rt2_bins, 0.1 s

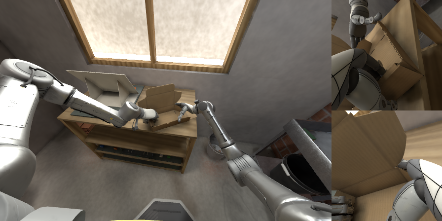R 676 -16 833, -32 84 -43, 95 26 -18, 104, tips 6 -38 115, 24 133 120, 7 134 120, -11 136 116. L 611 136 809, 32 15 -94, -42 91 0, 33, tips 15 -26 134, 24 -75 136, 6 -75 135, -11 -76 131. Base. Head 3 45. Camera 136 6 1395, 71 4 -71, 6 -100 0

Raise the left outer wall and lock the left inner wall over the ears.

0 128 128 128 128 128 128 0 128 128 128 128 128 128 128 128 128 128 128 128 128 128 128 128 128 128 175 128 128 128 128 128 128 128 128 128 128 128 128 128 128 128 128 128
